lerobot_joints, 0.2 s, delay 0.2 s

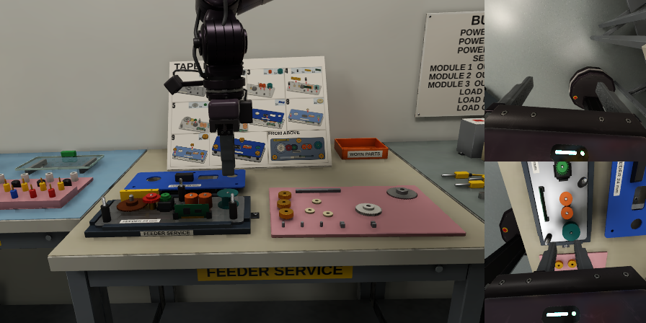R joints 59 41 -88 97 -73 -25 102, 410 -163 101, 0 0 -100, 64 -77 0, 30. L joints 74 58 -94 84 -71 -7 115, 486 355 158, 0 0 -100, 0 -100 0, 110. Torso joints 945. Base. Camera -14 278 307, 63 -71 -31, -76 -65 -4
{"right_j1.pos": 59.1, "right_j2.pos": 41.4, "right_j3.pos": -88.4, "right_j4.pos": 97.2, "right_j5.pos": -72.8, "right_j6.pos": -25.0, "right_j7.pos": 101.8, "right_grip.pos": 27, "left_j1.pos": 73.5, "left_j2.pos": 58.4, "left_j3.pos": -93.6, "left_j4.pos": 84.4, "left_j5.pos": -71.5, "left_j6.pos": -6.8, "left_j7.pos": 115.2, "left_grip.pos": 100, "t1.pos": 945.0, "forward.pos": 0.0, "left.pos": 0.0, "turn_left.pos": 0.0}

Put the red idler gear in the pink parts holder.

{"right_j1.pos": 63.2, "right_j2.pos": 21.7, "right_j3.pos": -87.2, "right_j4.pos": 71.1, "right_j5.pos": -73.9, "right_j6.pos": -21.0, "right_j7.pos": 95.9, "right_grip.pos": 27, "left_j1.pos": 73.5, "left_j2.pos": 58.5, "left_j3.pos": -93.5, "left_j4.pos": 84.6, "left_j5.pos": -71.5, "left_j6.pos": -6.8, "left_j7.pos": 115.3, "left_grip.pos": 100, "t1.pos": 945.0, "forward.pos": 0.0, "left.pos": 0.0, "turn_left.pos": 0.0}
